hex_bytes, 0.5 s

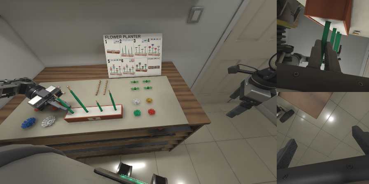R 403 327 227, 0 100 0, 63 0 78, 110. L -339 371 241, 88 38 -30, 32 0 95, 8. Base. Camera 468, 0 74 68, 100 0 0

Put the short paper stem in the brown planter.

80080080080080080000089680083E800800800FFF800800800
